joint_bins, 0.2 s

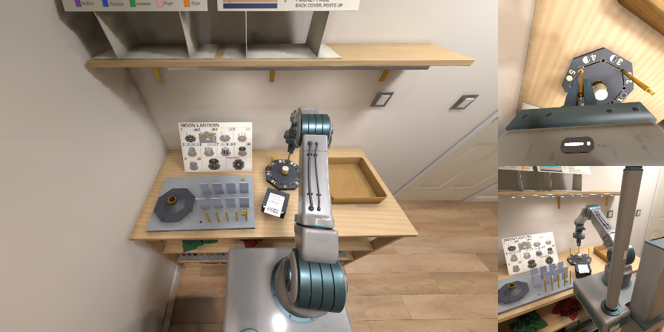R joints 6 61 -5 62 5 58 47, 717 -105 129, 0 0 -100, -86 -52 0, 9. Torso joints 603. Base. Head -1 49. Camera 2 149 811, 66 -1 -75, -1 -100 0

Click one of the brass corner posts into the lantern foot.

128 130 128 126 128 128 128 1 128 128 128 128 128 128
